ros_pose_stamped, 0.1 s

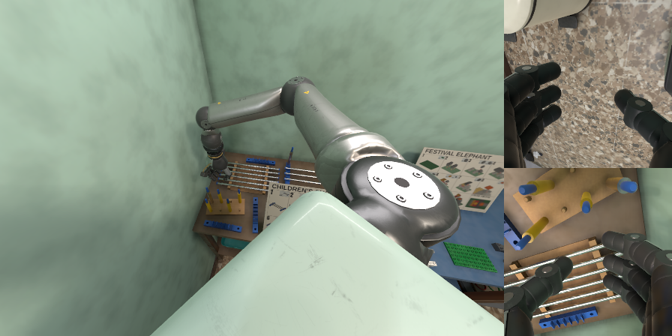R 546 -240 977, 0 1 -100, 91 43 1, 28, tips 0 -24 145, 23 21 146, 0 22 147, -23 21 147. L -193 316 524, -32 25 -91, 50 -77 -39, 50, tips 0 34 145, 23 -33 147, 0 -33 147, -23 -33 147. Base. Head -41 52. Camera 110 -50 1615, 46 -41 -78, -66 -75 0
right_pose: {position: {x: 0.5460, y: -0.2405, z: 0.9774}, orientation: {x: -0.536, y: -0.844, z: -0.006, w: 0.002}}
right_gripper: {position: 0.0277}
right_thumb: {thumb_x: 0.0000, thumb_y: -0.0236, thumb_z: 0.1453}
right_index: {index_x: 0.0230, index_y: 0.0214, index_z: 0.1465}
right_middle: {middle_x: 0.0000, middle_y: 0.0218, middle_z: 0.1466}
right_ring: {ring_x: -0.0230, ring_y: 0.0214, ring_z: 0.1465}
left_pose: {position: {x: -0.1927, y: 0.3157, z: 0.5241}, orientation: {x: -0.934, y: -0.290, z: 0.120, w: 0.173}}
left_gripper: {position: 0.0498}
left_thumb: {thumb_x: 0.0000, thumb_y: 0.0345, thumb_z: 0.1448}
left_index: {index_x: 0.0230, index_y: -0.0331, index_z: 0.1466}
left_middle: {middle_x: 0.0000, middle_y: -0.0331, middle_z: 0.1466}
left_ring: {ring_x: -0.0230, ring_y: -0.0331, ring_z: 0.1466}
base: {forward: 0.0000, left: 0.0000, turn_left: 0.000}
head: {pan: -0.722, tilt: 0.901}

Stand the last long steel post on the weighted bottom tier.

right_pose: {position: {x: 0.5548, y: -0.1954, z: 0.9715}, orientation: {x: -0.491, y: -0.871, z: -0.005, w: 0.003}}
right_thumb: {thumb_x: 0.0000, thumb_y: -0.0242, thumb_z: 0.1449}
right_index: {index_x: 0.0230, index_y: 0.0210, index_z: 0.1462}
right_middle: {middle_x: 0.0000, middle_y: 0.0223, middle_z: 0.1464}
right_ring: {ring_x: -0.0230, ring_y: 0.0211, ring_z: 0.1462}
left_pose: {position: {x: -0.1927, y: 0.3161, z: 0.5240}, orientation: {x: -0.933, y: -0.290, z: 0.120, w: 0.174}}
left_gripper: {position: 0.0500}
left_thumb: {thumb_x: 0.0000, thumb_y: 0.0348, thumb_z: 0.1449}
left_index: {index_x: 0.0230, index_y: -0.0333, index_z: 0.1467}
left_middle: {middle_x: 0.0000, middle_y: -0.0333, middle_z: 0.1467}
left_ring: {ring_x: -0.0230, ring_y: -0.0333, ring_z: 0.1467}
base: {forward: 0.0001, left: 0.0001, turn_left: 0.000}
head: {pan: -0.721, tilt: 0.900}
